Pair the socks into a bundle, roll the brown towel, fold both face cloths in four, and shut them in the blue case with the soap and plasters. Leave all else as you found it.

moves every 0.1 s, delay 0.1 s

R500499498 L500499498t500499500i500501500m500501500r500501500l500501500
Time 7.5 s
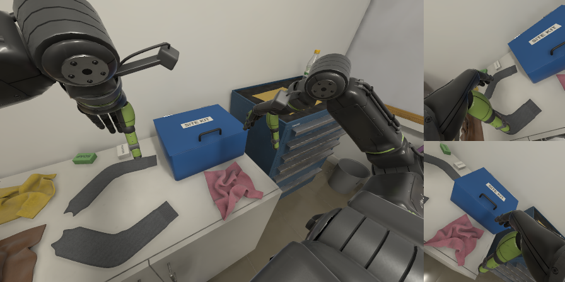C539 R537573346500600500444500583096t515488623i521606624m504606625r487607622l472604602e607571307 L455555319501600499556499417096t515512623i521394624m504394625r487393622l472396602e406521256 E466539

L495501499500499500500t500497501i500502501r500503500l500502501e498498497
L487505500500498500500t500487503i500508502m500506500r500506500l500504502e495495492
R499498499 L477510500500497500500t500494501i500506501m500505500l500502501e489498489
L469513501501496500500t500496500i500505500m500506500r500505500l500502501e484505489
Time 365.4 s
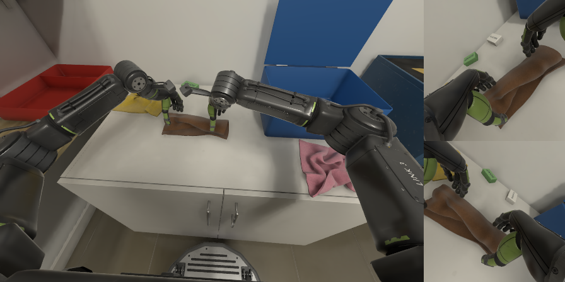C549 R501600364490599498501503600073t515503625i521591626m504591626r487592622l473592608e576560308 L464602372508599493464496407073t515497625i521409625m504409626r487409622l473410609e399570299 E503549

R501498505497500501500t500495500i500505500m500505500r500505500l500506498 L501498506498500501500t500505500i500495500m500495500r500495500l499493497
R502499506498500501500t500495500i500505500m500506500r500506500l500505498 L502499505498500500500t500505500i500494500m500495500r500494500l499493497
R502499505l500504498 L502498504498500500500
R502499504499500500500t500497500i500503500m500503500r500503500 L502498504t500503500i500497500m500496500r500497500
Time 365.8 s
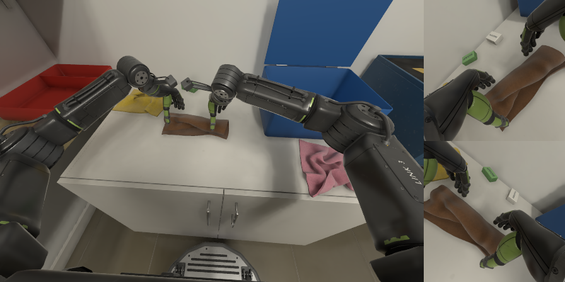C549 R501600366489599494501506600088t515496625i521598626m504598626r487599622l473597606e575559309 L464601374508599489464492407087t515504625i521401626m504402626r487401622l472403606e402569301 E503549

R502499503l499503499 L501498503l500498499
R501499502 L500499502500500501500
hold
R501498499 L501499500500500500500
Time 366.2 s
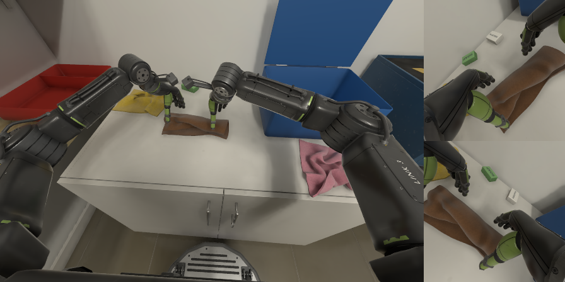C549 R502600368489599493501507600092t515493625i521600626m504600626r487601622l472600605e574559309 L464601376507599488464491407092t515507625i521400626m504399626r487400622l472400605e404568302 E503549

hold
hold
R501501500t500499500i500501500m500501500r500501500l500501500 L501500498500498500500t500502500i500498500m500498500r500497500l500498499
R501503501501500500500t500498500i500502500m500503500r500503500l500502499 L502502496501496499500t500505499i500496499m500495500r500495500l500496498
R501506502502499501500 L501505495502494499500
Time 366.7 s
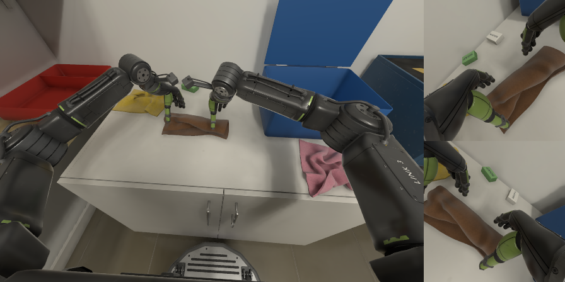C549 R502600368489599493501507600092t515493625i521601626m504600626r487601622l472601604e574559309 L464601376508599488465491407093t515507625i521399625m504399626r487399622l472399604e404569302 E503549

R502508503503498501500t500498500i500501500m500502500 L501508495503493499500t500504499i500497499m500496500r500496500
R503511503503498500500 L501511495503493499500e494505494
R502513503504498500500 L502513496504494499500
R503516502505498500500 L502516497504495499500
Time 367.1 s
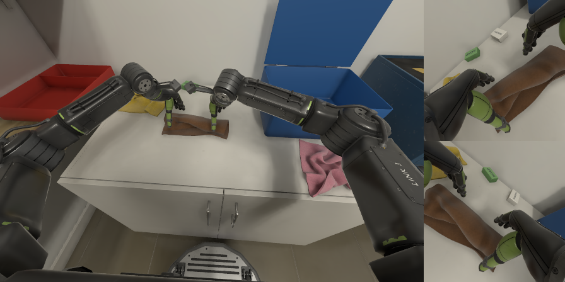C549 R502604370488599496499504600096t515491624i521603625m504603626r487603622l472602603e575562308 L465605374510599492474495404096t515513623i522395625m504394626r487393622l472396603e401571300 E503549

R503517501504498500500 L502518497504497499500
R502517500503499500500 L501516498503498500500
R501514499 L501514499
R500510499 L501510499
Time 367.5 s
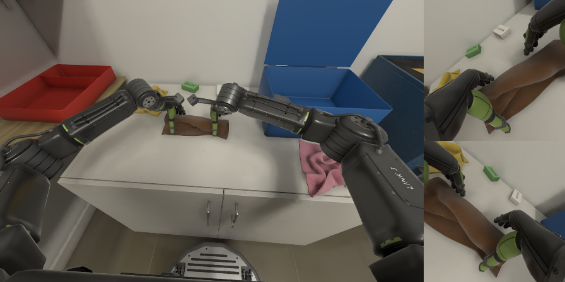C549 R503611371489599501496498600096t515491624i521603625m504603626r487603622l472602603e577566307 L465613374511599498479501402096t515513623i522394624m504393626r487393622l472396602e400575298 E503549

R501506499 L501507499
R501503499 Li499501500
Lm500501499
hold
